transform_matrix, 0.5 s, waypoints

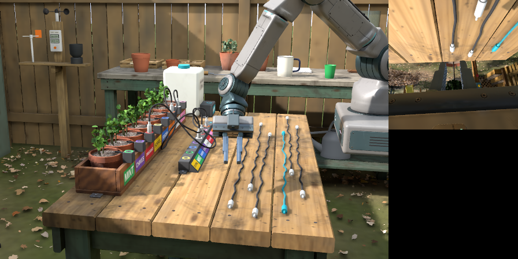R 471 399 100, -10 67 -74, -99 -14 0, 23. Base. Camera 325 1576 487, 20 -95 -25, -98 -21 1
matrix: 0.108 -0.990 -0.096 0.471 -0.731 -0.144 0.667 0.399 -0.674 -0.002 -0.739 0.100; gripper: 0.023
base: 0.000 0.000 0.000

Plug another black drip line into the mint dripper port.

matrix: 0.032 -0.999 -0.025 0.463 -0.713 -0.041 0.700 0.438 -0.700 -0.005 -0.714 0.043
